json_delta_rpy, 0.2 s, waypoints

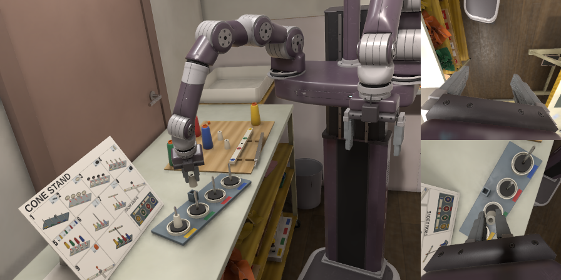R 452 -368 153, -28 -20 -94, -59 81 0, 23. L 458 181 346, 0 0 -100, 0 100 0, 94. Base. Camera 1331 353 795, -74 -53 -42, -52 84 -13

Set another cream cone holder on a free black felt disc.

{"right": {"position": {"x": 0.3, "y": 0.2, "z": -7.5}, "grip": 0.19}, "left": {"position": {"x": -0.2, "y": 0.1, "z": 0.1}, "rotation": {"roll": 0.0, "pitch": -0.1, "yaw": 0.0}}, "base": {"forward": 0.1, "left": 0.0, "turn_left": 0.0}}
